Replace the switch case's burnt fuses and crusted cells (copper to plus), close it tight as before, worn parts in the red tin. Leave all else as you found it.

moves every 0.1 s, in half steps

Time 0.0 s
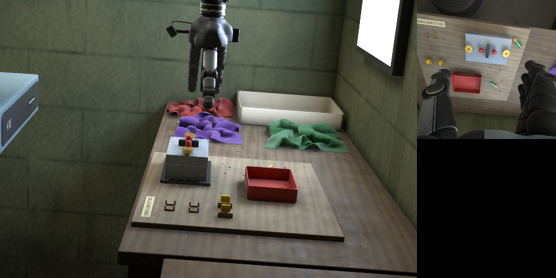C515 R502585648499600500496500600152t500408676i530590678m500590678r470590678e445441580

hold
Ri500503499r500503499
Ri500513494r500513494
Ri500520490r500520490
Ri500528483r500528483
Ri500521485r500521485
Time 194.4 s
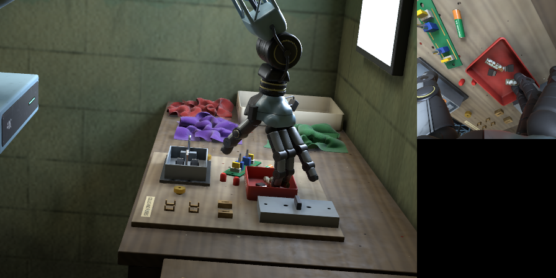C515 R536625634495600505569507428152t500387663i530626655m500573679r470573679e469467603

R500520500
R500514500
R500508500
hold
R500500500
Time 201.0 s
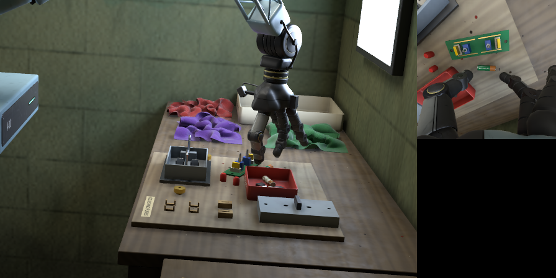C515 R543623662500600500561500579058t500458676i530624657m500539678r470622659e478478602

R497524501500498500500
R497546503500496500500
R499544504
R499522502
R498506499
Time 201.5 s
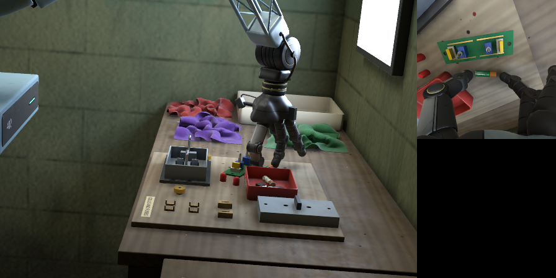C515 R543630663500600500560500580058t500458676i530624657m500539678r470622659e481482604

R498506499
hold
R500502500
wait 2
R500502500502502501500t500504500m500497500r500503497
R500504500502506501500t500507500m500493500
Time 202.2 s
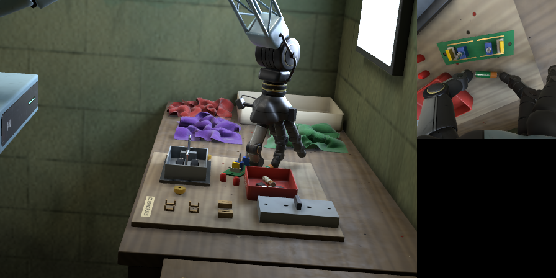C515 R543631663500600500561500579057t500459676i530624657m500538678r470622660e481482604

Rt500510500m500490500
Rt500503499m500496499r500503497
Rt500510498i500495504m500488497r500500499
Rt500515496i500493506m500480494r500497503
Rt500517496i500492506m500478493r500494505
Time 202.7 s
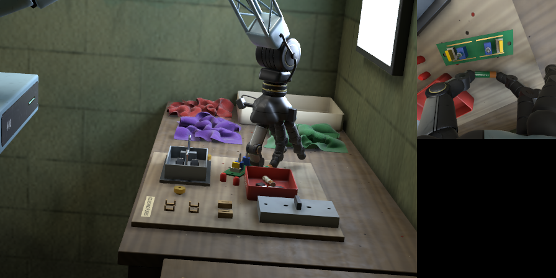C515 R543631663499600500562500578044t500464675i530620661m500531677r470618663e481483604

R500502500t500517496i500492506r500493505
R500498500i500492506m500478493r500493505
R500492500i500492505r500494504
R500484500i500492505r500494504
R498476499500504500500i500492505r500494504
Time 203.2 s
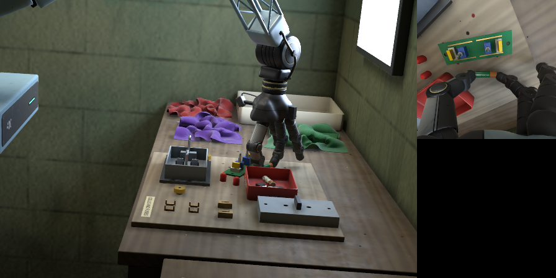C515 R543629663500600500562500578043t500465675i530608669m500531677r470608670e480482604

R496462499498526499500i500492505r500495503
R494446498497552497500i500492504e466462511
R482432496497574497500i500492504r500498501e449448518
R469424491496588499500i500493503r500497501
R452430487496596501500
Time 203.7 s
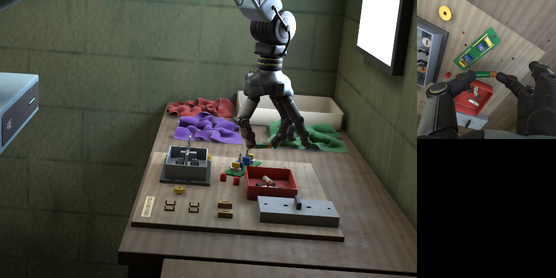C515 R538613661501600498595500531043t500465675i530596675m500531677r470602673e470471607

R438442482494596500500r500497501
R428462476493596502500i500499501r500495502
R420476475495596502500
R416490474495598502500r500495502
R413500471494600504500
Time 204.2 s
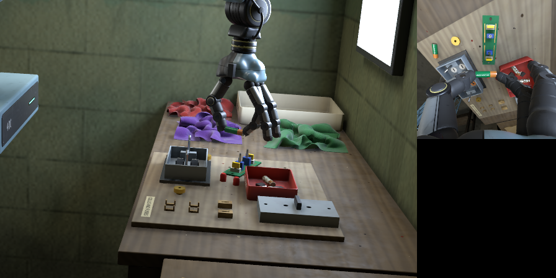C515 R518606655496600494585500447043t500465675i530595676m500531677r470596676e452458613

R411512470495602507500
R413528471495606507500
R418542473497606508500
R441548481497590508500
R469548487498570506500
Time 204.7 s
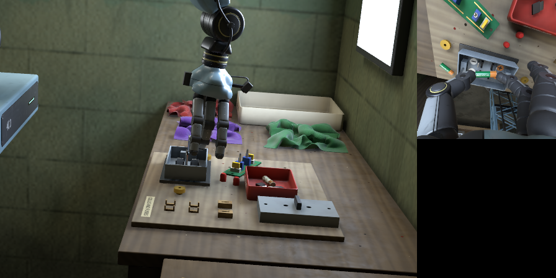C515 R499615649487599499512500401043t500465675i530595676m500531677r470595676e443455618

R489536494499544504500
R496522499499522502500
R498508499500508500500
R500502500
hold
hold
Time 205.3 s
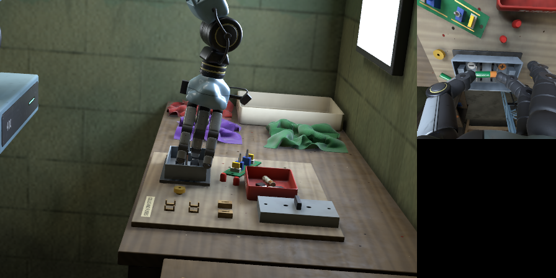C515 R498619648486599500496500400043t500465675i530595676m500531677r470595676e444457620

hold
R499510497502504501500
R499520497502506501500
R499522497500506500500
R498514499
R498510499500500500500
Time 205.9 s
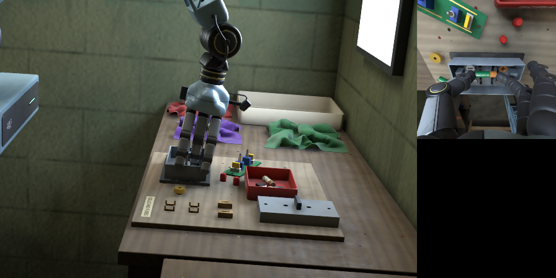C515 R498622648486599501493500400043t500465675i530595676m500531677r470595676e446459621

R500508500
R500508500
R500506500
hold
hold
Rt500511498m500483496
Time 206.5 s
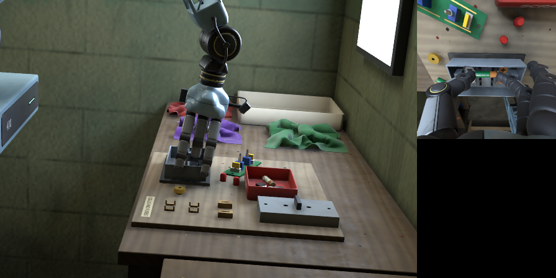C515 R498624648486599501493500400043t500465675i530595676m500531677r470595676e447460622

Rt500504499m500494499
Rt500499500m500501500
hold
Rm500501500
Rt500499500
Rt500497500m500504501
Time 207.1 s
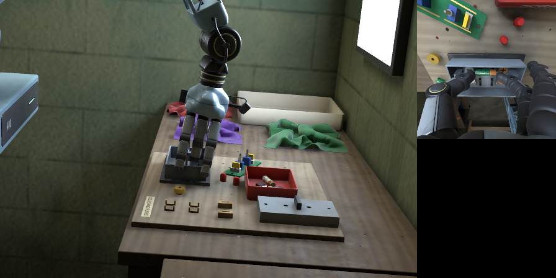C515 R498624648486599501493500400045t500464675i530595676m500531677r470595676e447460622

Rt500493500i500510495m500510501r500510495
Rt500492500i500517491m500514501r500517491
Rt500494500i500520488m500511501r500517490
Ri500516489m500504500r500516489
Ri500513490m500499500r500513490
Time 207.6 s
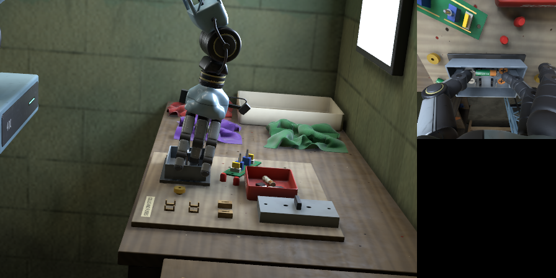C515 R498624648486599501493500400065t500456675i530614665m500544678r470613666e447460621

Ri500509492r500510493
R500496500i500506495r500506495
R500490500r500503497
R500484500i500502499
R501478498r500505496
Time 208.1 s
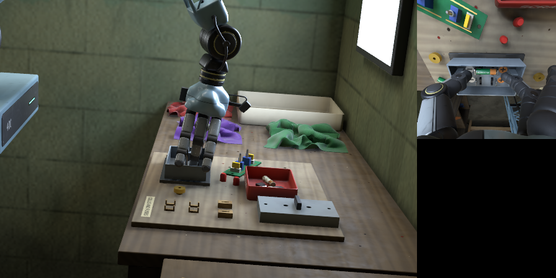C515 R498623648486599501493500400064t500456675i530625657m500543678r470620661e446459621

R501466498r500505496
R498456499
R498454499
R498458499
R500470500
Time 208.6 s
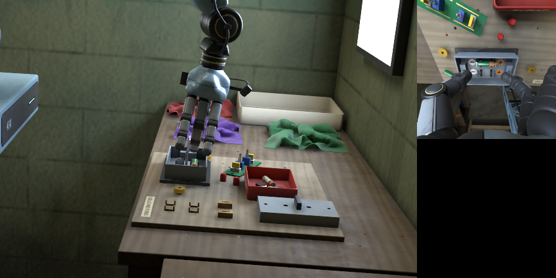C515 R498612648486599501493500400064t500456675i530625657m500543678r470624657e441453617

R500482500
R500492500
hold
R500498500
hold
hold
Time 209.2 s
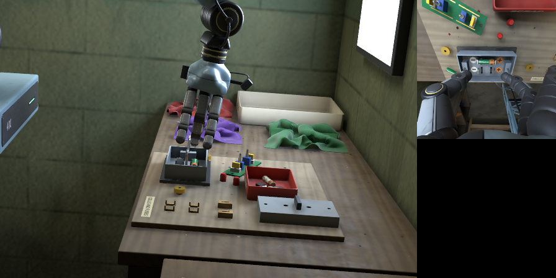C515 R498610648486599501493500400064t500456675i530625657m500543678r470624657e440452617

R495490513500506500500t500502500m500497500
R487480529499514497500t500504500m500494499r500499500
R476480555498524493500t500501500m500499500r500500499
R465488574498532493500t500503500m500496500r500500499
R458498591498538493500t500500501m500501501r500502499
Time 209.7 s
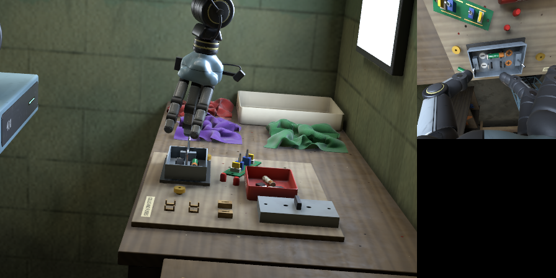C515 R494606658490599502478500403058t500458675i530625657m500539678r470624657e432451621

R456510597497540490500r500501500
R458534591497542490500
R466558577497540490500r500499501
R480568550496534492500
R489560524498526495500
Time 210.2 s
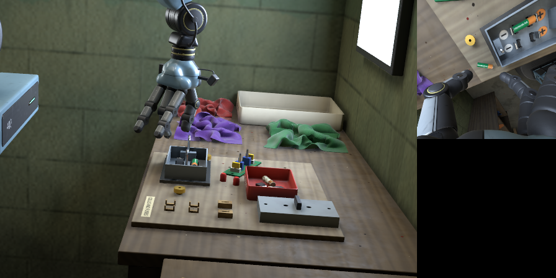C515 R485617679498600501445500416059t500458676i530625657m500540678r470624657e422459638

R495540507499516497500
R500522500501508498500
R500508500501502498500
hold
hold
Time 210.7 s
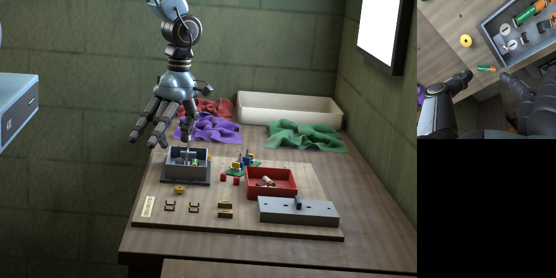C515 R484622680500600500439500421059t500458676i530625657m500540678r470625657e421463643

hold
hold
R501508498t500502499m500497499
R503518499t500507498i500498502m500490498r500498502
R502522501t500502499i500500499m500497499r500500499
R502520501m500501500
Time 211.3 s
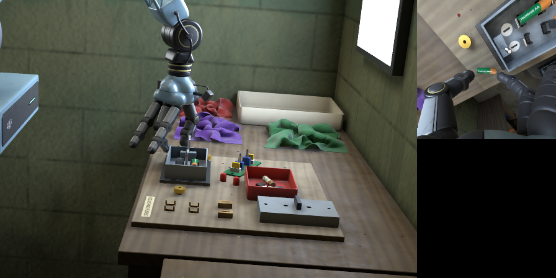C515 R485626680500600500439500421050t500461675i530622659m500534677r470622659e423465644

R501516503t500499501i500502498m500504501r500502498
R503512503i500503497r500503497
R503510503i500503497r500503497
R503508503i500505496r500505496
R503508503
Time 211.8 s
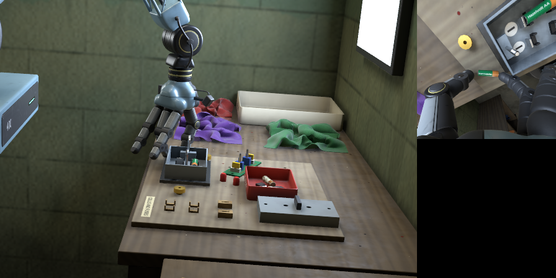C515 R485629681500600500439500421054t500460676i530621660m500537678r470621660e424467645

R503508503
R504508501
R502506501
Ri500502498r500502498
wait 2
R500504500
hold
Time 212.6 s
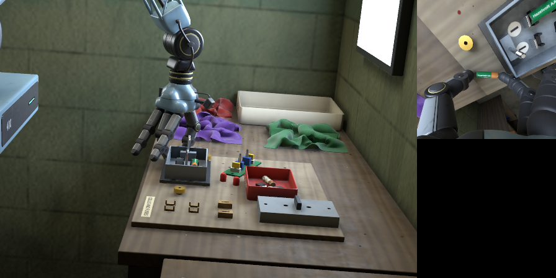C515 R486631681500600500439500421054t500460676i530623659m500537678r470623659e425469646

R500504500
Rm500501501
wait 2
Rt500504500i500502498m500497501r500502498
R497504501t500505500m500496501
Rt500505500m500495500
R499504502t500505500m500495500
Rt500505500m500495500
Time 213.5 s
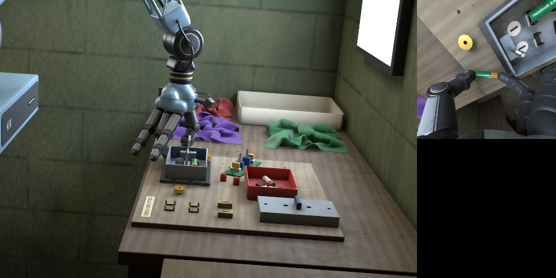C515 R486630681500600500439500421048t500465676i530622659m500536678r470622659e425469647

Rt500503499i500502498m500495499r500502498
R500504500t500508498i500499501m500485497r500499501
Rt500514496i500495504m500476493r500495504
R500498500t500515496i500492506m500475493r500492506
R500492500t500516496i500491507m500475493r500491507
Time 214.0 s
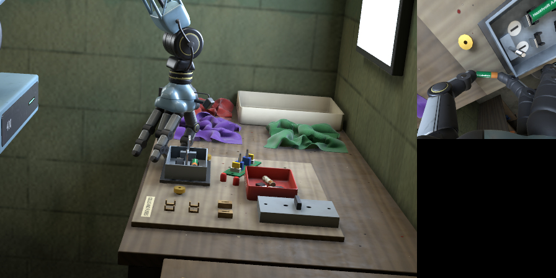C515 R486630682500600500439500421044t500467676i530617664m500533678r470617664e425469647

R500486500i500492506m500476493r500492506
R501478498t500516495i500492505r500492505
R501462496t500516495i500496503m500479494r500495503
R502442490500498500500i500496502m500478493r500496502
R501422468499488497500t500492503i500517487m500513505r500518486
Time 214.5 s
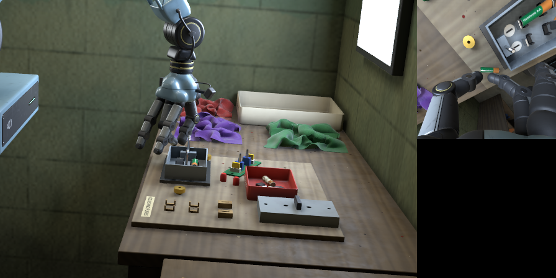C515 R486624681500600500439500421009t500480672i530608670m500512672r470607671e422463643

R503414446498476495500m500518507
R504438437496468494500i500515488r500514489
R504474461497478497500r500506495
hold
R499504502498500499500i500502498
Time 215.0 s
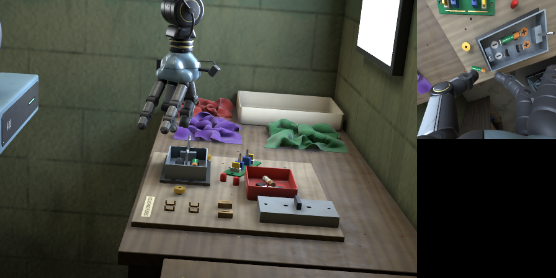C515 R487610671503600499454501411034t500471676i530623659m500528678r470625657e418453633

hold
hold
Ri500503497
R499498504t500497500m500503500
R495494515500504500500t500493500m500506500
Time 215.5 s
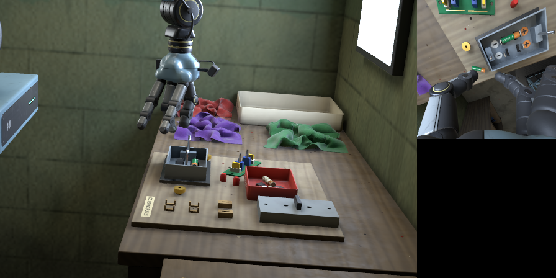C515 R486610671504600498454500411037t500469676i530623659m500529678r470625656e417453633

R492500527501510503500t500490500m500509500
R491520537503516503500t500490500m500509500
R493540538502518505500
R495550526501516504500
R498544512501512503500
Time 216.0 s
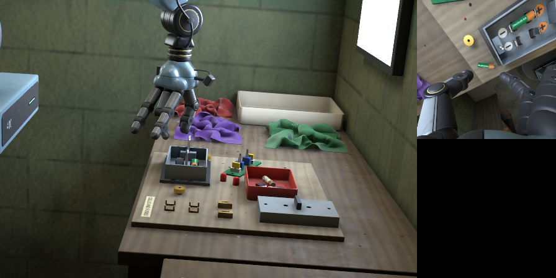C515 R484616679500600499443499418057t500459676i530622659m500539678r470625656e418459640

R500530500502508501500
R499514497502504501500
R500506500
R500502500
hold
hold
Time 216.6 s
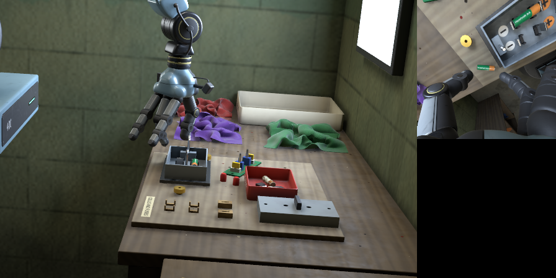C515 R484621679500600500440500420058t500458676i530622659m500539678r470625656e420462642

hold
R500484500500484500500
R501468498502462501500
R501448498501436503500
R501434498501418504500
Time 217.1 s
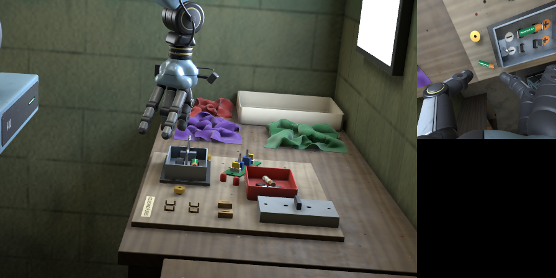C515 R484613679499600500469500405058t500458676i530622659m500539678r470625656e422458637

R500422500501404504500
R500414500501396504500
R502412501499392504500
R501418503498390506500
R499438504496390505500
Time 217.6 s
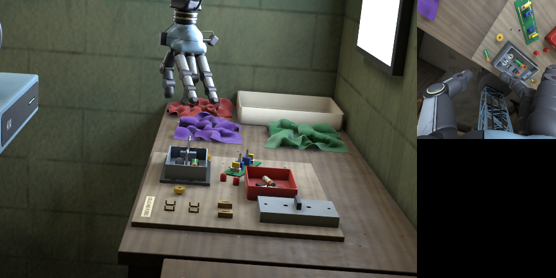C515 R484592680496600497560500420058t500458676i530622659m500539678r470625656e424448621

R501468504496390505500
R501520504495392502500
R501564503495392502500
R497588501496392501500
R497588501496392501500
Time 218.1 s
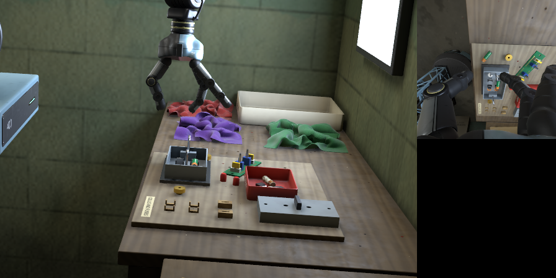C515 R484602680500599490600500506058t500458676i530622659m500539678r470625656e433451621

R496586501494390498500
R498584499497394497500
R498572499497412497500
R499554497499432497500
R498532499501458498500
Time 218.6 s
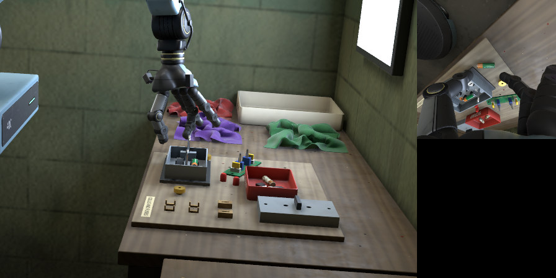C515 R484621680510599491565501576058t500458676i530622659m500539678r470625656e441459626

R498518499501478498500
R501504498501492498500
hold
hold
R500500500
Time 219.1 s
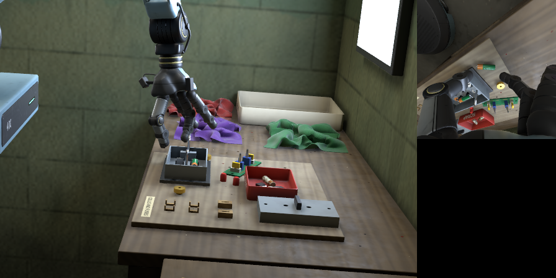C515 R484622680511599492561500579058t500458676i530622659m500539678r470625656e442460626

hold
hold
hold
R499508502500502500500
R501518503500504500500
R501524503
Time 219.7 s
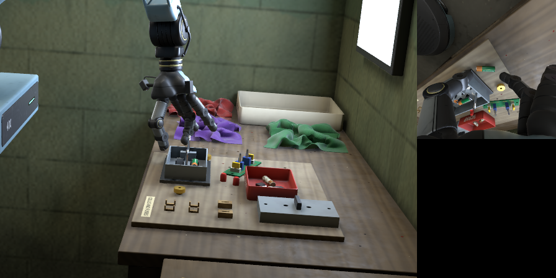C515 R484624681511599491562500578058t500458676i530622659m500539678r470625656e442461627

R501522503
R501518503
R504514501
R506510502501500503500
R506508502503500503500
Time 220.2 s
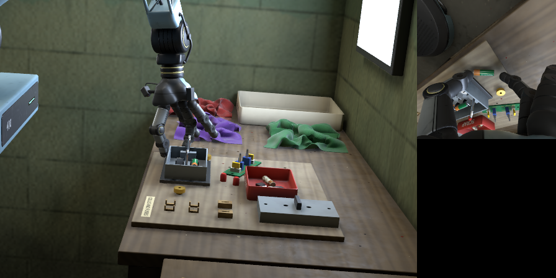C515 R485628681510599492562500578058t500458676i530622659m500539678r470625656e444464630

R508506503504500506500
R508506503506500506500
R509508503508500507500
R509508503508500507500
R507510505508500507500t500503501
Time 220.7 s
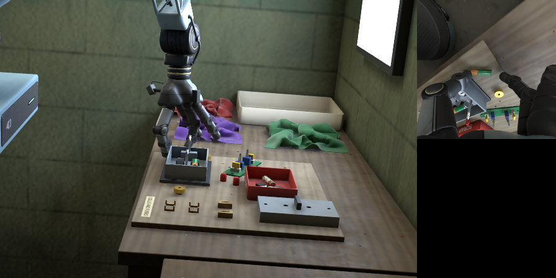C515 R487628682503600495562501578061t500455676i530622659m500539678r470625656e451466626

R507512505509500505500
R506516502509500505500
R506520502t500506500
R504520501506500500500t500507500
hold
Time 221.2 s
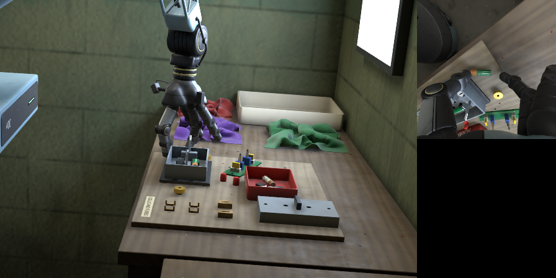C515 R487629682498600497562503578062t500454676i530622659m500539678r470625656e456467622

Rt500508500
Rt500509500
Rt500510500
R500510500
R499502497506496496500t500511500
R499498497
R499496497506498496500
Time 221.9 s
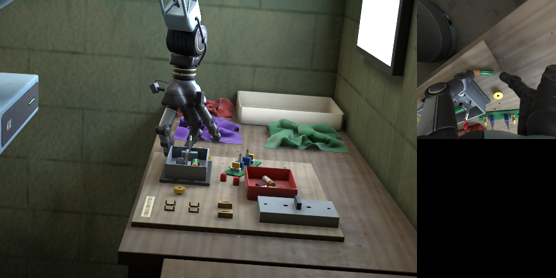C515 R487629682499600498561502579054t500463676i530622659m500539678r470625656e456467621

R502494501t500498500
R505496504t500495500
R507498509t500494500
R507500509
R507500511
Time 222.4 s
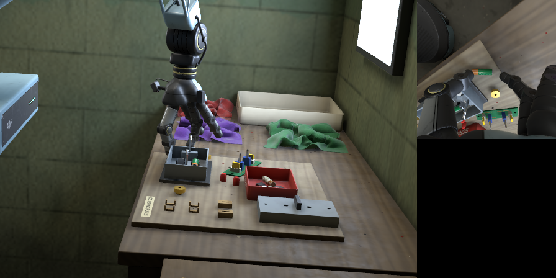C515 R488628684500600500561500579057t500459676i530622659m500539678r470625656e455466621

R509500512
R509500512
R507500509
R504500506
R503500503
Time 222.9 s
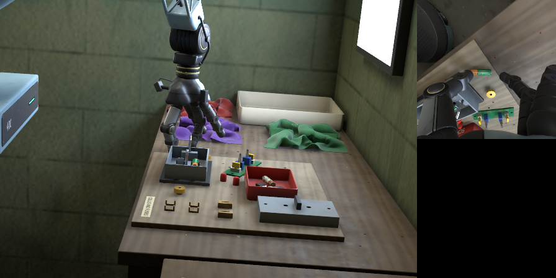C515 R490628686500600500561500579058t500459676i530622659m500539678r470625656e456468622

hold
Rt500499500
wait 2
R495500492
R490500486500498500500
R490502486
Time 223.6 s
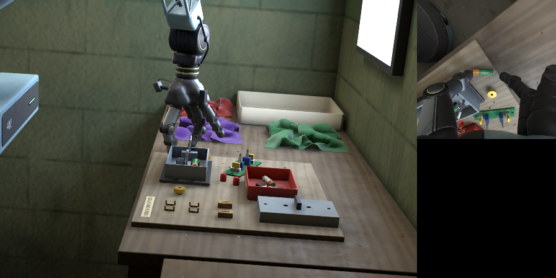C515 R489628685500600500561500579058t500458676i530622659m500539678r470625656e456467622

R493508491
R498512495
R499512497
R500510500
R500508500
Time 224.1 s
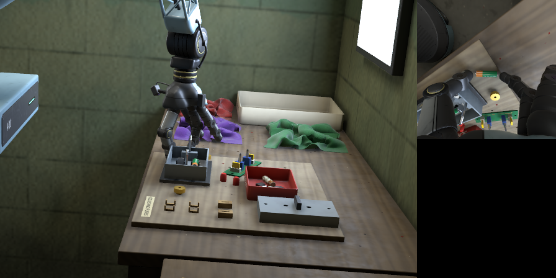C515 R488630684500600500560500580058t500458676i530622659m500539678r470625656e456468622

hold
hold
R497502501t500503500i500502498m500497500
Rt500507500m500493500
R497504501t500510500m500490500
R497504501t500503499m500496499r500499501
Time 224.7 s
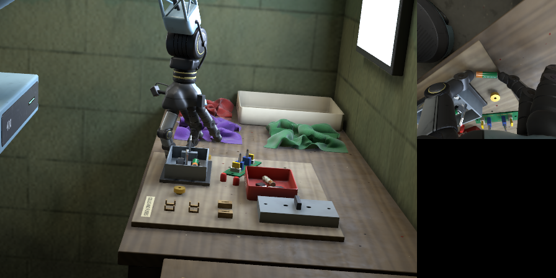C515 R488631684500600499560500580050t500461676i530622660m500534678r470625656e456468623

Rt500510498i500500499m500487497r500496503
Rt500515496i500496503m500480494r500493506
Rt500517496i500493505m500478493r500493506
Rt500517496i500494505m500479494r500492506
R500498500i500496503r500492506
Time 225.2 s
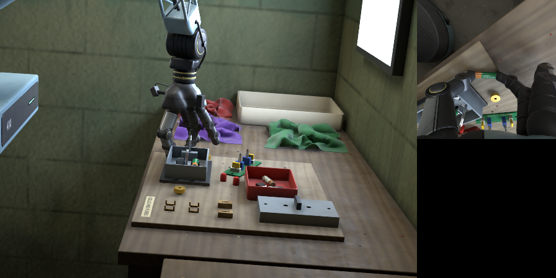C515 R488631684500600499560501580043t500464675i530611669m500530677r470617663e456468623

R500492500r500492506
R500484500i500498501r500492505
R500476500r500492505
R501464498m500478493r500493504
R500448494i500496502r500492504
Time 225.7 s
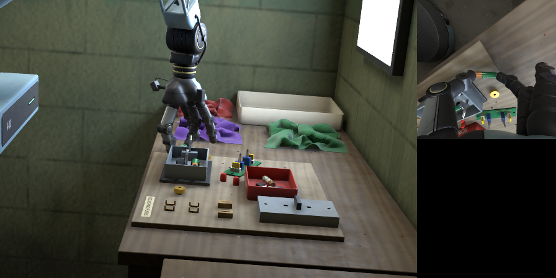C515 R488626684500600500560500580043t500465675i530608670m500531677r470605671e455465621

R499428478500496500500i500495503
R500420460498490499500i500495503r500494503
R502432437498472495500i500495503r500494502
R502454418495456492500
R500478406493448489500
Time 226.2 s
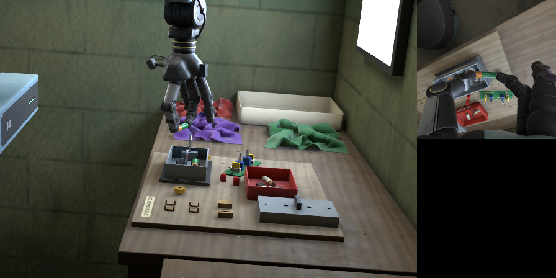C515 R488609672504600499545499590043t500465675i530601674m500531677r470595676e448452607

R501494403494448487500
R501512404496450488500
R500526413497454490500
R500540441496470494500
R500546470
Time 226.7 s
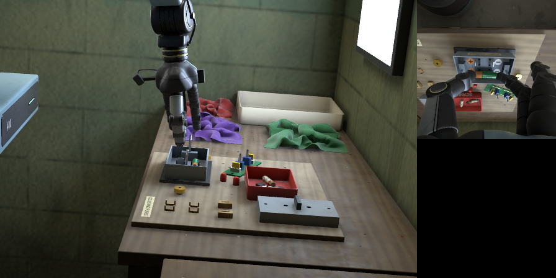C515 R488613650513599500505500600043t500465675i530600674m500531677r470594676e445446598

R498538493
R500520500
R501506498
hold
hold
